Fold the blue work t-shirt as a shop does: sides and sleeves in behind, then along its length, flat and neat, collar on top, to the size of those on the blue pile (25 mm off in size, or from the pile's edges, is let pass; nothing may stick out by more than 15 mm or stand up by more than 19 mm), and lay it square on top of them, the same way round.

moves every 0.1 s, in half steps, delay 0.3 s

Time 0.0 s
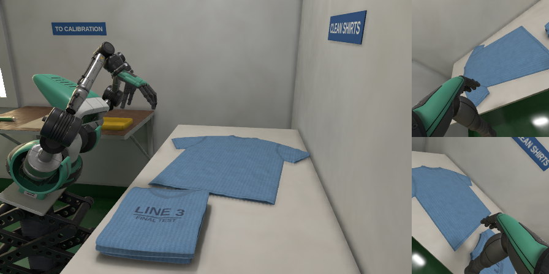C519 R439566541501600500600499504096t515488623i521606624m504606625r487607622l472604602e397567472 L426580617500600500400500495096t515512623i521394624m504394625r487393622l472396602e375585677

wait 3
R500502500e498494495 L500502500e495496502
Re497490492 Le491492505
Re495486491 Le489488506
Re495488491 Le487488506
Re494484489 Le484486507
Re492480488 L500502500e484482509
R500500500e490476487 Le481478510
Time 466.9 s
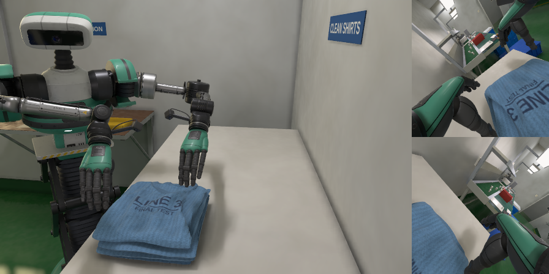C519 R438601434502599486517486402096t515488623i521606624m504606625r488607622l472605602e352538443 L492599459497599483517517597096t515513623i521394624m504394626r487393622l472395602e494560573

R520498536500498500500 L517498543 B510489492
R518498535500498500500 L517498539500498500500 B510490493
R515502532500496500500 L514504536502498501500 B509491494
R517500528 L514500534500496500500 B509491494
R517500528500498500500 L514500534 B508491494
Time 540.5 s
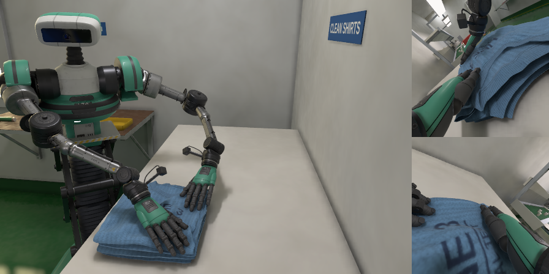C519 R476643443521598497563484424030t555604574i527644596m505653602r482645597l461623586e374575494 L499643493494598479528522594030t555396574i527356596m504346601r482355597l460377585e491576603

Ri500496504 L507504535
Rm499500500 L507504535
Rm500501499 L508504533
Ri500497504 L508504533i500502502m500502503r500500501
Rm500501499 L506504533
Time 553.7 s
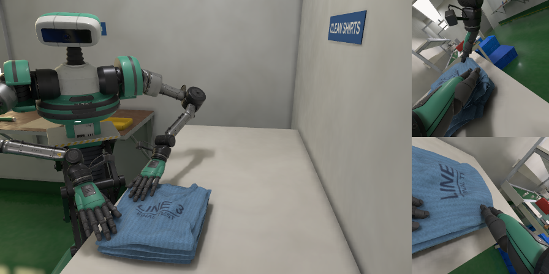C519 R424639457509600501557496418029t555604574i527643598m504653602r482645597l461623586e323571471 L451643506494598479527522594032t555396574i527352591m504346601r482355597l460377585e489574615

L493504534m501502503
L491502533r500502502
Ri500499501 L494502532
L495500528r500502502
Ri501500500m502495505 L497494525
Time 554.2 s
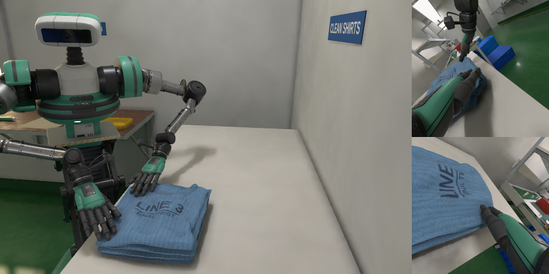C519 R424639457509600501557496418030t555604574i527643597m504654602r482645597l461623586e323571471 L450643515494598479528521594031t555396574i527355595m504346601r482355597l460377585e489568620

L497486525
L498480521
L499476514
Ri500499501 L499476508r500499499
L501476503m500499499
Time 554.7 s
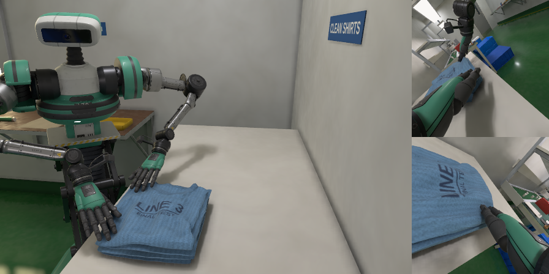C519 R424640457509600501557496418030t555604574i527644597m504653602r482645597l461623586e323571471 L448641522494598480528521594030t555396574i527354595m505347603r482356598l460377585e490560623

L504478500503500499500
L507478499
L509480499
Rm501496505 L509480499
L510480497
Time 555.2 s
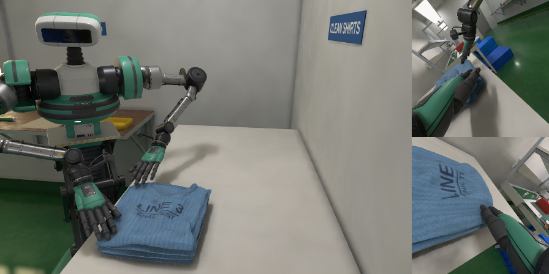C519 R424639457509600501557496418030t555604574i527644597m504653602r482645597l461623586e323571471 L449636523495598481528520594030t555396574i527354595m505347603r482355598l460377585e490553623

L510480496
L510482496502500501500
L510484497
L507490499
hold
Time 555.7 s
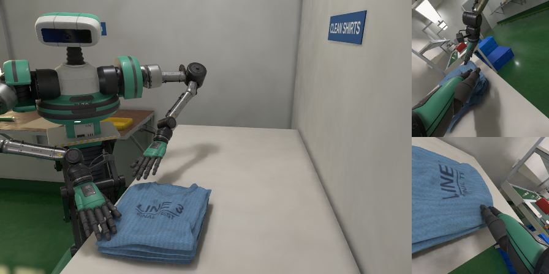C519 R424640457509600501557496418030t555604574i527644597m504654602r482645597l461623586e323571471 L451630523495598481528520594030t555396574i527354595m505347603r482355598l460377585e490548623

Rm502495505
Ri501498502
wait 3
Ri500499501 L502500501
hold
hold
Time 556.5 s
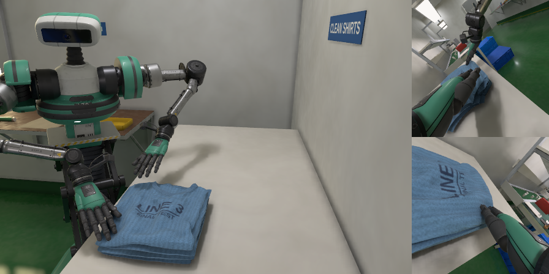C519 R424639457509600501557496418029t555604574i527643597m505653602r482645597l461623586e323571471 L452629523494598482528519594030t555396574i527354595m505347603r482355598l460377585e490547623

Rm501496504
Ri500500501
hold
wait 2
R502494505503498503500 L510490496503498499500
R502486505505498504500i501499500 L522482494505498498500
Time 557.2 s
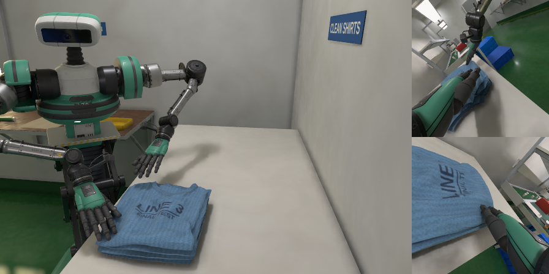C519 R424640457509600501557496418030t555604574i527644597m504653602r482645597l461623586e323571471 L453629523494598482528519594030t555396574i527354595m505347603r482355598l460377585e490547623

R502478505 L533478492506498496500
R501474503 L537476489505498498500
R502470501e500480496 L540474486507498499500
R503468499i500501500m501499502e502478494 L543474485508498497500
R500466500502500501500i499501500m500502499 L543474483508498497500
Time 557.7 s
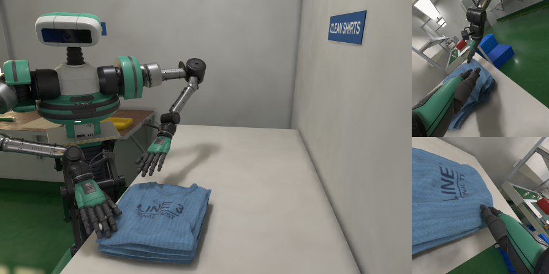C519 R424636458507600503558498419028t555604574i527643597m504651604r482645597l461623586e323569471 L458625521496599485527516595030t555396574i527354595m505347603r482355598l460377585e490543623

R500466500504504501500m499503497 L544472481507498499500
R501464498506508502500i500500499m499502497 L544470477507498499500
R503464503507512505500i500501498m499500499 L545470475510498497500
R502462505507514505500m500499500 L545470475510498497500
R503464508509514506500i500501498m500503495 L543470472508498497500e502576484
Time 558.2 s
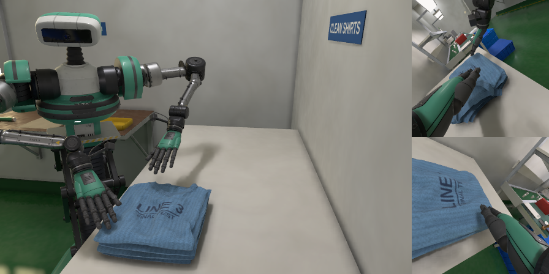C519 R425628458506600504556500417029t555604574i527644597m505651605r482645597l461623586e323564470 L469618517498600492525509596030t555396574i527354595m505347603r482355598l460377585e491544622

R504464510509514506500 L542472470509498495500e501584470
R504462512509514506500 L542472465510498496500e501582453
R503462514509514506500 L542472465510498496500e501570444
R504462517509514506500 L538472464510498496500
R505464519508516507500m500499500 L536474463512498496500
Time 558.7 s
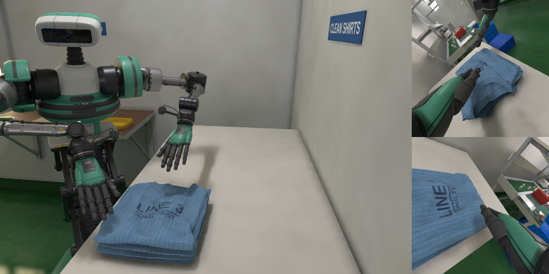C519 R425618460503599511546508411027t555604574i526641600m504650607r482645597l461623586e327561469 L480610511500600500524500597030t555396574i527354595m505347602r482355598l460377585e491565616

R506464522509516506500m500503496 L536474458512496496500
R506464524509514506500 L533476455512498496500
R505466526509514506500e523482501 L532476452510498496500
R506468528509514506500e525480501 L530476452510498496500
R506468528509512506500 L530478452510498496500
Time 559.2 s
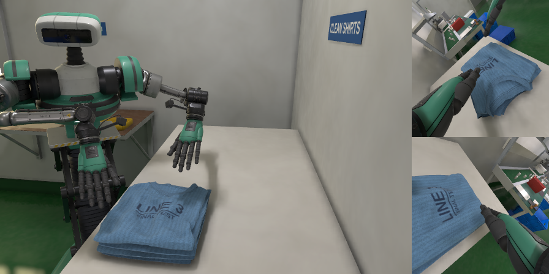C519 R426609465500598518532517407026t555604574i526641600m504649608r482645597l461623586e333557469 L490603501502599511521489597030t555396574i527354595m505347602r482355598l460377585e492575597

R506470528507512505500 L526482450510498497500
R506472528507512505500 L524482449510498497500
R506474528507512505500 L522482451508498497500
R506476528507512505500 L520484454508498497500
R506478528507510505500 L517486457508498497500
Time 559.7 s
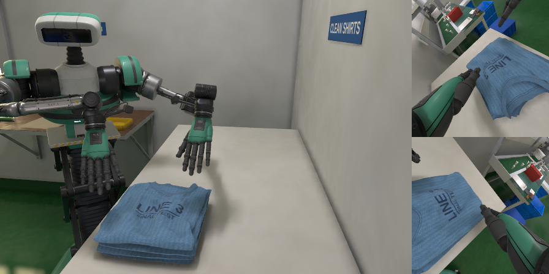C519 R427601473498597525520524405027t555604574i526641600m504650606r482645597l461623586e339553470 L498598489503598521519479596030t555396574i527354595m505347602r482355598l460377585e490574577

R504480527507510505500 L515486457506498496500
R503482525505508504500 L514486460506498496500
R504484523505508504500 L512490466505500498500
R503490514 L506494479503500499500
L503498493501500498500
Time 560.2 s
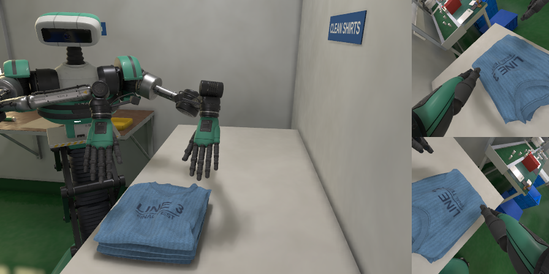C519 R429595480497595530509530405027t555604574i526641600m504650606r482645597l461623586e345551471 L503594478505596528517471594030t555396574i527354595m505347602r482355598l460377585e486568560

hold
hold
R498496506e496488499 L504496506
R495494513501498498500e494480498 L508494512
R493490519e494480498 L510492519
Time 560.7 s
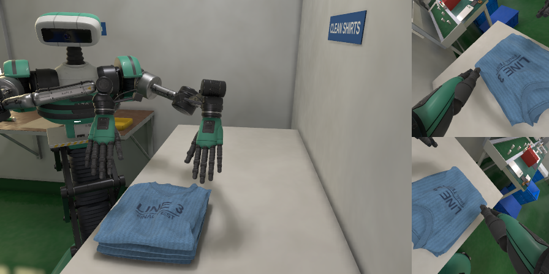C519 R429593482496595532506532406027t555604574i526641600m504650606r482645597l461623586e347551471 L504593474506595531517469593030t555396574i527354595m505347602r482355598l460377585e484565557

R491490522498498499500e496482499 L513490522500502500500
R487490527498496499500e494486500 L516488526
R488486530e494488500 L517488528
R487484532500496500500e496480500 L518486531500502500500
R486486535500496500500e496472500 L519488533
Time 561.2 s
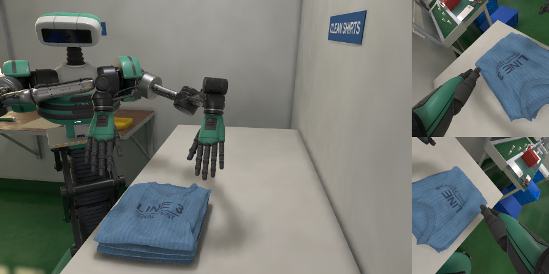C519 R428592486497595531508531405027t555604574i526641600m504650606r482645597l461623586e345546471 L507591478506595530518469593030t555396574i527354595m505347602r482355598l460377585e487566560

R486484535500496500500e496474500 L521486534500502500500
R484486535500496500500e496482500 L521486534
R484486535500496500500e497480501 L521486534500502500500
R486484535500496500500e497470503 L521484534
R487484533500496500500e500474504 L520486532502502501500
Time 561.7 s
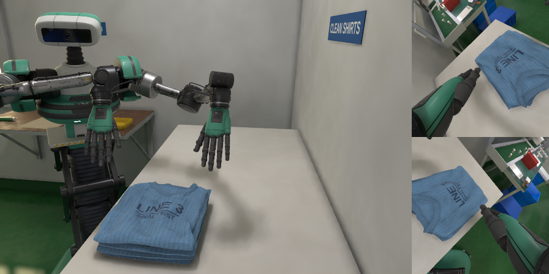C519 R424588495496595531511531406027t555604574i526641600m504650606r482645597l461623586e344541471 L512588486507595530519469593030t555396574i527354595m505347602r482355598l460377585e490565567

R488484530501496498500e499480504 L519484529
R489490528500496500500 L516490526500502500500
R488490523500496500500 L514490523
R492490520 L512490520500502500500
R494492515 L509494516
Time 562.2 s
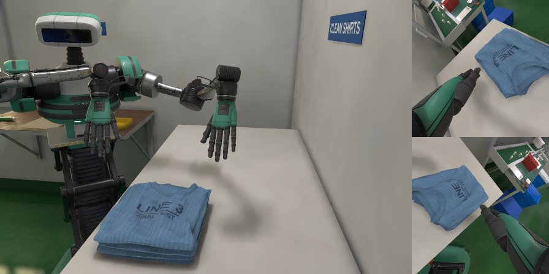C519 R420585503496595530514531406027t555604574i526641600m504650606r482645597l461623586e344535472 L517585495507595530520469593030t555396574i527354595m505347602r482355598l460377585e492564572

R496496509 L505496509
L501498503
hold
hold
Ri500500499m500504495
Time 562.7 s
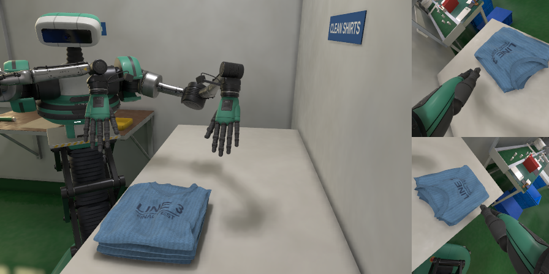C519 R418583507495595530516530406027t555604574i526641600m504650606r482645597l461623586e344535472 L519583499507595530521469593030t555396574i527354595m505347602r482355598l460377585e493564575

Rt511492504i499495504m500503496
Rt523468520i497485513m500490507r501494506l500499501
Rt514438538i496477517m500475516r503483514l503495506
Rt480415546i496478514m500462518r504473520l507488512 L500500500
Rt441414530i498482509m500467511r504471517l510485513
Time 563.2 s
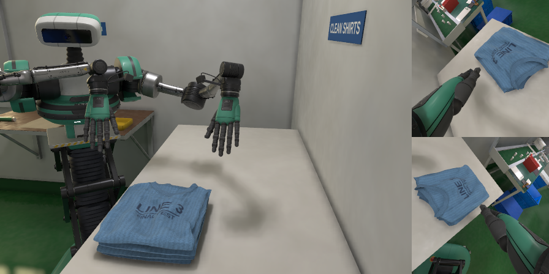C519 R418583507495595530516531406028t561600577i526636605m504650606r482645597l461623586e344535472 L519583498507595530521469593030t555396574i527354595m505347602r482355598l460377585e493564575

Rt450445513l507490509
Rt466470499r501488504
Rl502497502
Rt493495498l502497502
Rl501500500
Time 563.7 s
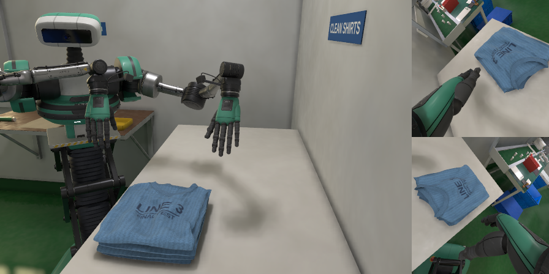C519 R418583507495595530516531406096t525495625i521607624m505607625r487610621l470608600e344535472 L519583498507595530521469593030t555396574i527354595m505347602r482355598l460377585e493564575

Li500502502
Lt508505503i499505506m500501501
Lt522527517i497515515m499510509r501504504l500501501
Lt518556535i496525521m499523517r502512512l503505506
Lt488582545i495532522m499536519r504528520l506509510
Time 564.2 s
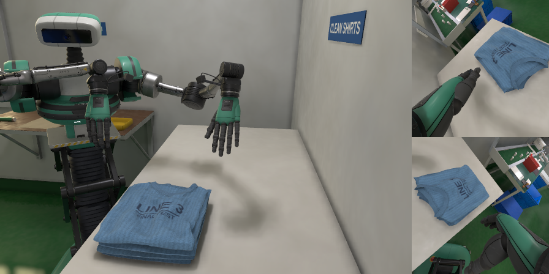C519 R418583507495595530516531406096t515488623i521606624m505607626r487607621l472602603e344535472 L519583498507595530521469593030t557397575i527357597m505347603r482355598l460377585e493564575

Lt443591533m500534513r504524516l510515514
Lt447559517i498514507m500521506r503522511l508511510
Lt462533501m500510502r502513505l505506505
Lt487513497l502505504
Lt493507498r500504501
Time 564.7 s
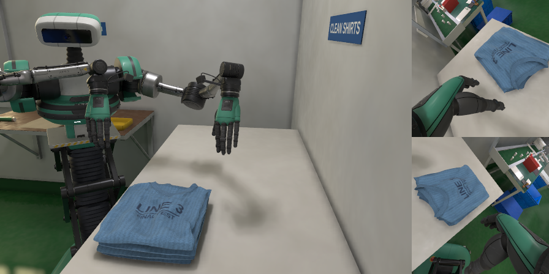C519 R418583507495595530516531406096t515488623i521606624m505607626r487607621l472603603e344535472 L519583498507595530521469593094t530500626i521393624m504389625r487384619l470390599e493564575

Lm500501500
hold
hold
hold
hold
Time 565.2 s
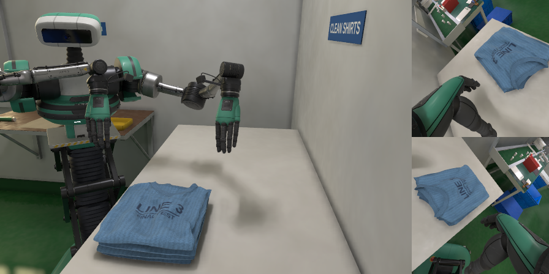C519 R418583507495595530516531406096t515488623i521606624m505607626r487607621l472603603e344535472 L519583498507595530521469593096t515512623i521394624m504393625r487393621l471396602e493564575

hold
hold
hold
hold
hold
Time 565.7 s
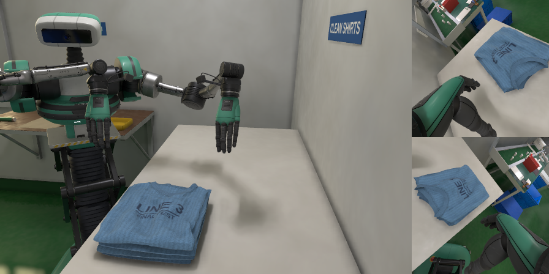C519 R418583507495595530516531406096t515488623i521606624m505607626r487607621l472603603e344535472 L519583498507595530521469593096t515512623i521394624m504393625r487393621l471396602e493564575

hold
hold
hold
hold
hold
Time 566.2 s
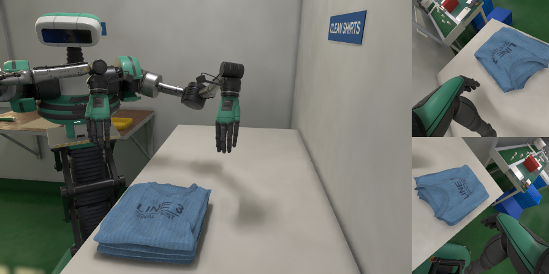C519 R418583507495595530516531406096t515488623i521606624m505607626r487607621l472603603e344535472 L519583498507595530521469593096t515512623i521394624m504393625r487393621l471396602e493564575

done
